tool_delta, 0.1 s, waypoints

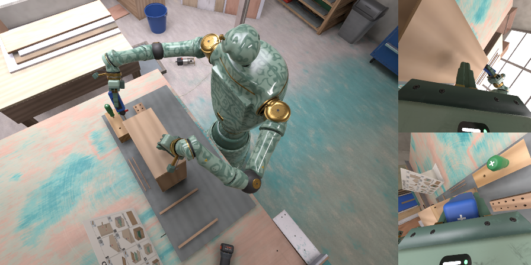R -379 920 617, -3 76 -65, -25 62 74, 42. L -133 852 357, -63 71 32, -64 -70 31, 0. Base. Camera 1183, 3 89 45, 100 -4 0

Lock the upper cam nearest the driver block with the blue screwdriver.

R476532479539484533490 L500501500500500500501 B500500500
